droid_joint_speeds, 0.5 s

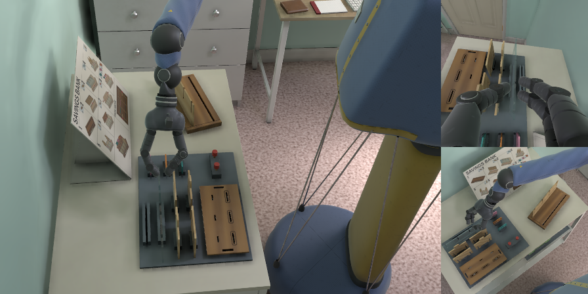R joints 80 13 -94 99 -48 -5 158, 661 319 978, -3 61 -79, 97 19 11, 14, tips 0 -19 176, 15 17 178, -15 17 178. Torso joints 794. Camera 466 1281 2110, 3 -69 -73, -99 -10 6

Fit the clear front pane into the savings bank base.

[-0.02, -0.25, -0.02, -0.27, -0.07, 0.06, 0.08, 0.91, 0.000, 0.000, 0.000, 0.000, 0.000, 0.000, 0.000, 0.000, 0.000, 0.000]
